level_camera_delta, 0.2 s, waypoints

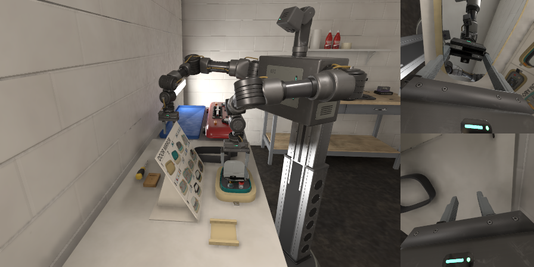R -180 477 1295, 0 100 0, -99 0 14, 44. L 166 538 1014, 0 100 -1, -100 0 6, 103. Base. Camera 625, 0 35 94, 100 0 0

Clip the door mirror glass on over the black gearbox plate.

R499501500 L501509501500500500490 B500500500
